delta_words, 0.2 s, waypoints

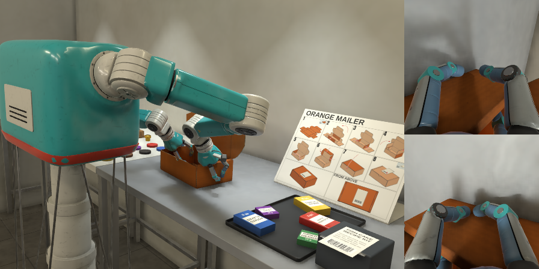R 75 420 1230, 41 87 27, -91 37 19, 11, tips 0 -12 120, 12 0 121, 0 12 120, -12 0 120. L -57 409 1441, 49 75 44, 0 -51 86, 41, tips 0 23 123, 23 0 123, 0 -31 124, -26 0 124. Base. Camera 448, 1 21 98, 100 -4 0

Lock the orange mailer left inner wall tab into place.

R right 2 down 5 away 1 cw 3 tipright 2 close 11t500524481i466500468m500468471r534500468 L down 1 tipaway 1 ccw 1 close 7t500499500i500500500m500507499r505500498
